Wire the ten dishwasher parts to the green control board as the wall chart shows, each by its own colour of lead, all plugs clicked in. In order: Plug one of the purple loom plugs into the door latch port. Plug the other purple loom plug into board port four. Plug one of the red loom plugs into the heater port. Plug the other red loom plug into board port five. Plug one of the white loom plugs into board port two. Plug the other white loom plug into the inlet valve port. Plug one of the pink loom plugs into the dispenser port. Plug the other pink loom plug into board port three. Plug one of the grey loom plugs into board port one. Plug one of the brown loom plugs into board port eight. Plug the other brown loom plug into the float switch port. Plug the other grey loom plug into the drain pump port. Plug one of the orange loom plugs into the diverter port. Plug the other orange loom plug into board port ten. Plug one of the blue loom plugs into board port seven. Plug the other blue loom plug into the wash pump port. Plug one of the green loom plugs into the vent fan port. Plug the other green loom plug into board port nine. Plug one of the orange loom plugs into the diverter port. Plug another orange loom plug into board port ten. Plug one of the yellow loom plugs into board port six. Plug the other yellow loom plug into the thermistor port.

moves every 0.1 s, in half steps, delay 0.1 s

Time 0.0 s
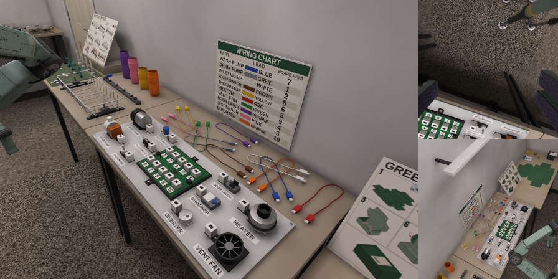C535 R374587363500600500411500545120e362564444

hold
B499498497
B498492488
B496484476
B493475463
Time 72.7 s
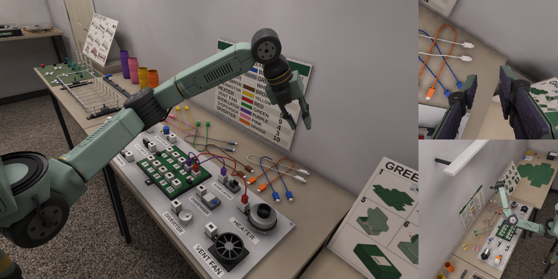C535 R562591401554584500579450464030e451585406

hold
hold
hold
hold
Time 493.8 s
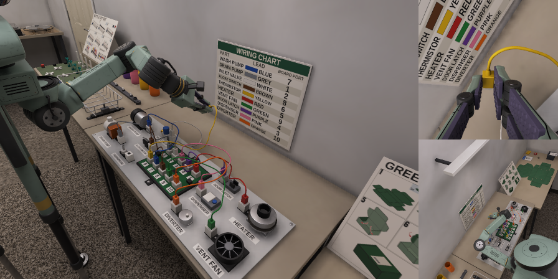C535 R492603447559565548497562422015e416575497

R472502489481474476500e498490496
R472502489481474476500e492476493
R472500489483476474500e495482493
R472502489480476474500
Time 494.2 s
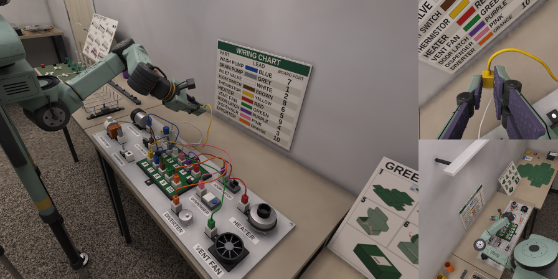C535 R486603444561560552522550416015e416572497

R475502489480476474500
R474502488480476472500e499482492
R472500489481478473500e494472489
R471500491481478473500
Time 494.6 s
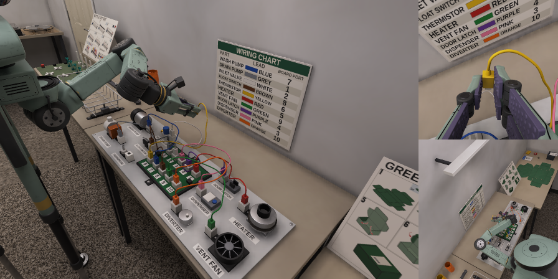C535 R480604442564554555547529416015e416569495

R472502489478478473500e507498492
R474502488478480473500e502486489
R474500490480480474500e495472485
R484500494488488484500e496478489
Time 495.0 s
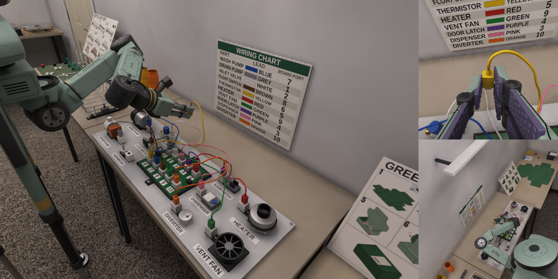C535 R475604439566550556560509421015e416568493

R494502498
hold
R500500500500500500500
B499500500
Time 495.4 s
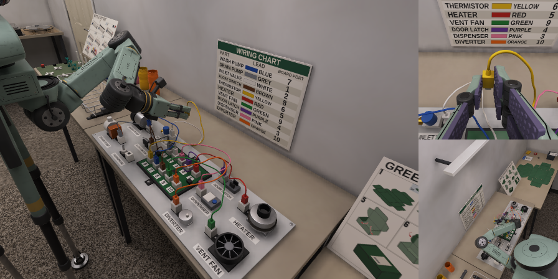C535 R473604439567548557565500424015e416565492

B493503500
B482508500
B469514500
B457519500
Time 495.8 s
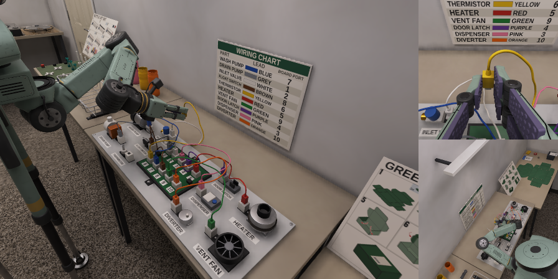C535 R469604437566548557565500424015e413565491

B448523500
B442526500
B442527500
B443526500
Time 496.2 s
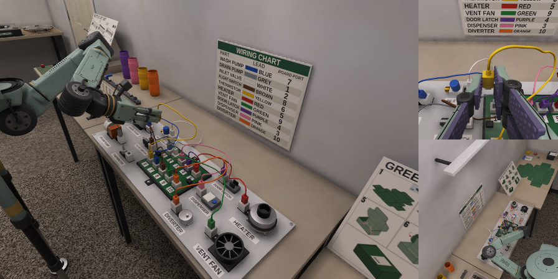C535 R446604430567548557565500424015e392565485

B448523500
B456520500
B466515500
B479510500
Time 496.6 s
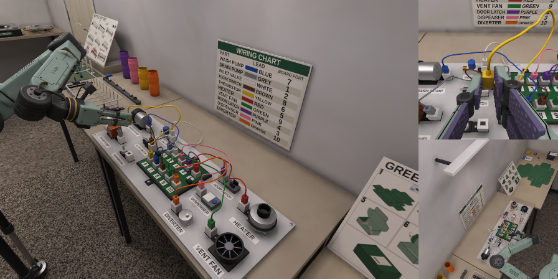C535 R424604424567548557565500424015e368565478

hold
hold
hold
hold
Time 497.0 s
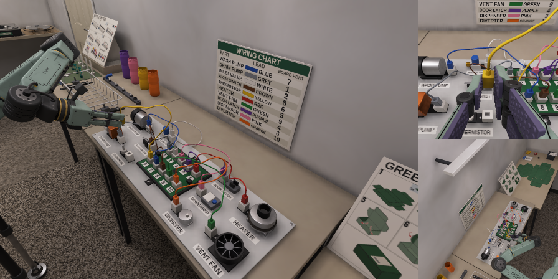C535 R421604423567548557565500424015e363565477

hold
hold
hold
hold
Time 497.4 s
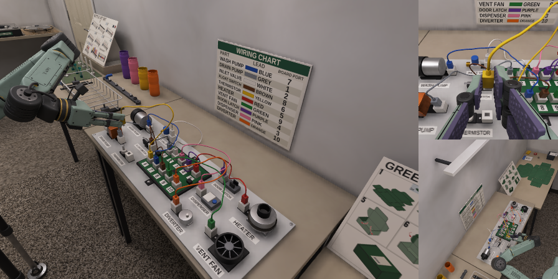C535 R420604423567548557565500424015e363565477

hold
hold
hold
hold
hold
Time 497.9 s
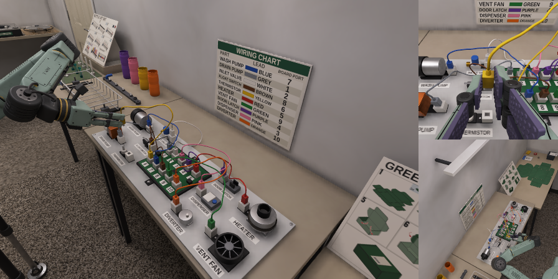C535 R420604423567548557565500424015e363565477

R500532500500498500500
R500568500502496501500
R500590500502496501500
R499590502
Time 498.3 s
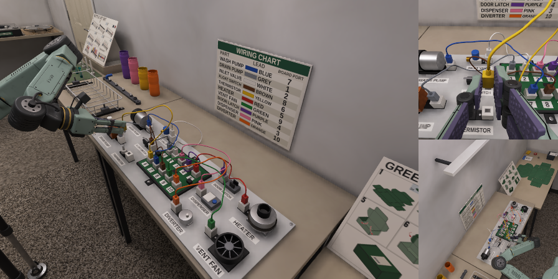C535 R420613423565548559566501425015e365567476

R499590502499496502500
R500586500500496503500
R500560500e519514485
R498530499500500500500e505490488
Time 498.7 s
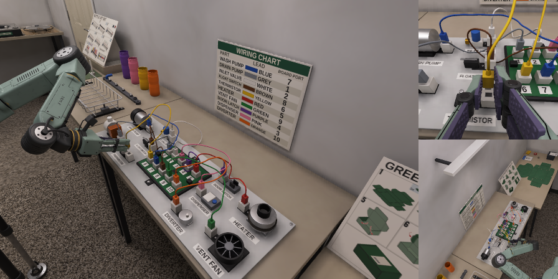C535 R421632423564548561568502427015e372576472

R497512500e498480490
R500510500e498484493
R502512501499500502500e498492496
R500514500497500503500
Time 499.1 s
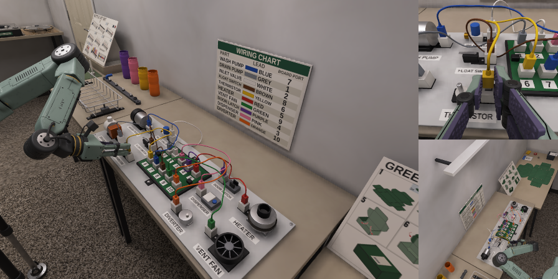C535 R420634424564548561568502427015e372573471

R500518500496500505500
R502526501493500508500
hold
R503518503
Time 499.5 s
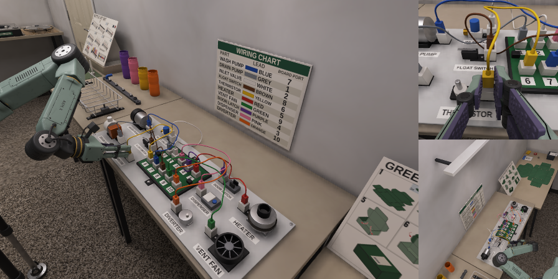C535 R420636423563550559568501427015e372573471

hold
hold
hold
hold
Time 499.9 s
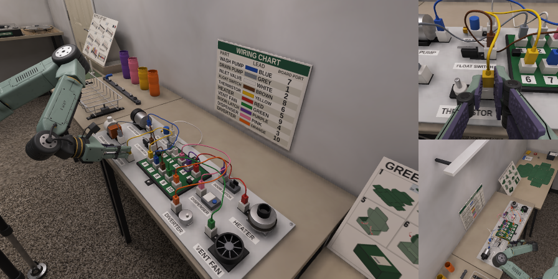C535 R420636423563550560568501427015e372574471

hold
R503504503497500503510
R503498503497500503511
R503494503
hold
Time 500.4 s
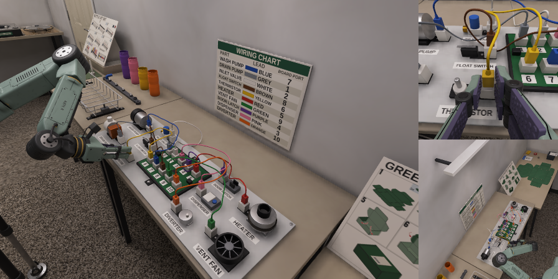C535 R420637424562551559568501427020e372574472

hold
R495496496
R471478475
R450456454500500500534e512474462
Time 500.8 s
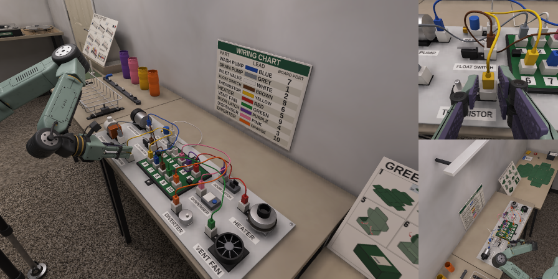C535 R420635423562552559568501427026e372573471

R458434460e498458469
R482424484e480454490
R497420500e469456505
R502418501e468458506
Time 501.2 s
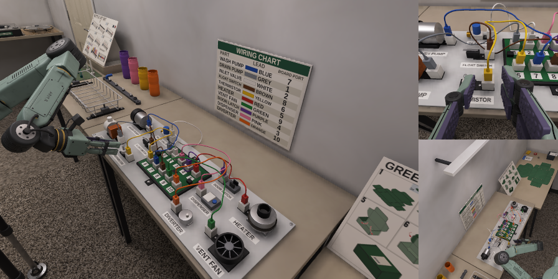C535 R413624417562552559568501427040e371567467

R501420498e469460505
R500424500e470464503
R500452500
hold
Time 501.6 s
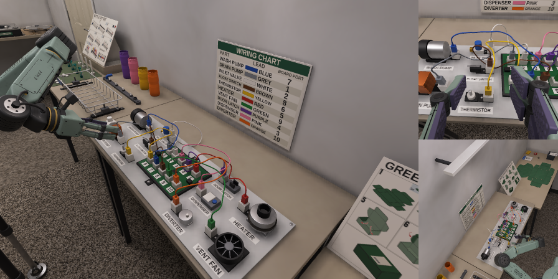C535 R413606417562552559568501427060e363558469

hold
hold
hold
R500500500
